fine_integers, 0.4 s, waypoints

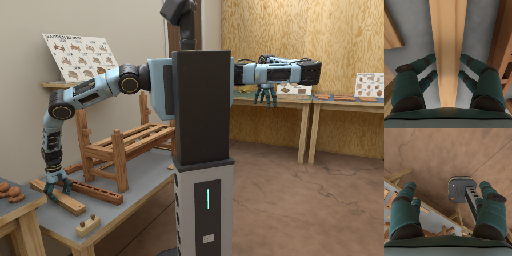R 218 -468 411, 0 0 -100, -100 0 0, 112, tips 19 -66 131, 19 66 131, -19 66 131, -19 -66 131. L 269 604 35, 0 0 -100, 61 -80 0, 40, tips 19 28 131, 19 -28 131, -19 -28 131, -19 28 131. Base. Camera -915 273 648, 92 -27 -27, -29 -96 -3
21753,-46823,41124,22201,-22207,21,11170,1859,-6591,13113,1857,6575,13119,-1857,6576,13119,-1857,-6582,13116,26891,60363,3461,29732,10038,-78,3992,1879,2793,13059,1857,-2819,13081,-1857,-2792,13053,-1857,2816,13080,0,0,0

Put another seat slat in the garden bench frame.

21740,-46829,41127,22203,-22211,16,11170,1859,-6583,13117,1857,6567,13123,-1857,6567,13123,-1857,-6567,13123,26933,60405,4737,29732,10040,-73,2380,1879,241,12079,1857,923,11337,-1857,960,11375,-1857,-937,11401,18,-6,-2
